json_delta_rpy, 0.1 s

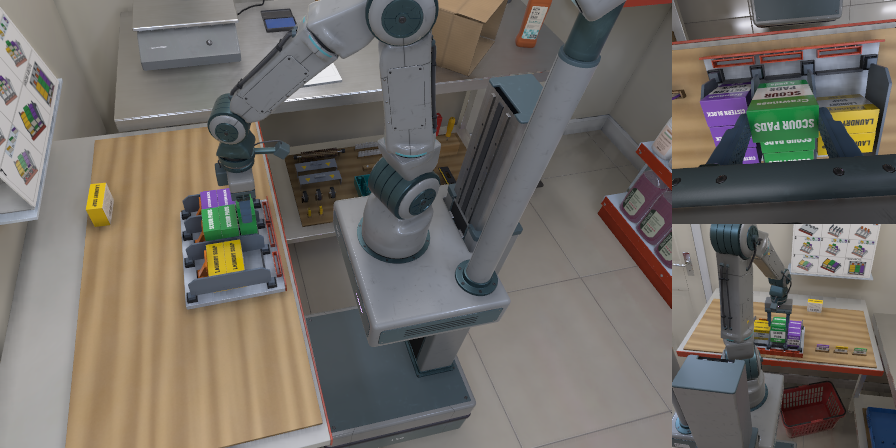R 377 -76 145, 0 0 -100, -1 100 0, 65. Base. Camera 379 640 918, -18 -62 -77, -97 23 4

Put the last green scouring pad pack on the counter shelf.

{"arm": {"position": {"x": 0.1, "y": 0.0, "z": -7.7}, "grip": 0.53}}
